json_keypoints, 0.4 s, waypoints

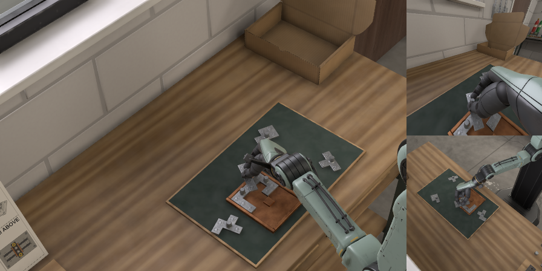R 616 -138 74, 46 26 -85, 48 -88 0, 0, tips 20 44 148, 21 72 150, 8 54 76, -14 52 67. Base. Camera -140 700 1479, 49 -45 -74, -71 -70 -5
{"arm": {"points": [560.1, -169.5, 175.3, 611.1, -129.5, 73.8, 620.7, -147.0, 73.7], "thumb": [20.2, 44.2, 148.4], "index": [21.3, 71.6, 149.7], "middle": [8.1, 53.8, 76.1], "ring": [-13.6, 51.9, 67.1]}, "base": [0.0, 0.0, 0.000]}

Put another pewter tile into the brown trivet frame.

{"arm": {"points": [551.6, -187.8, 175.3, 577.8, -128.8, 73.6, 594.6, -139.7, 73.6], "thumb": [23.2, 58.2, 143.5], "index": [23.2, 57.9, 144.8], "middle": [8.0, 53.8, 75.9], "ring": [-13.6, 51.9, 67.0]}, "base": [0.1, 0.0, 0.000]}
